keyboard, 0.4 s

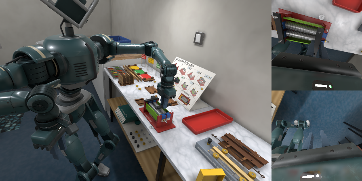R -237 423 332, 1 100 1, -16 1 -99, 25. L 178 458 685, 0 100 0, 42 0 -91, 17. Base. Camera 597, 2 48 88, 100 -4 0

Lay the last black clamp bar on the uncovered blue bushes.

L> d1 f1 e1 x17
